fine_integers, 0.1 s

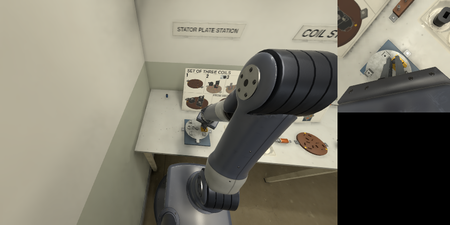R 412 -36 911, 32 -17 -93, -49 -87 -1, 11. Base. Head 6 53. Camera 14 161 1530, 60 6 -79, 10 -100 0
41201,-3643,91122,29079,-7559,5468,1126,0,0,0,982,9184

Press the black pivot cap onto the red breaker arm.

41233,-3613,91094,29104,-7554,5454,0,-1,16,1,968,9181
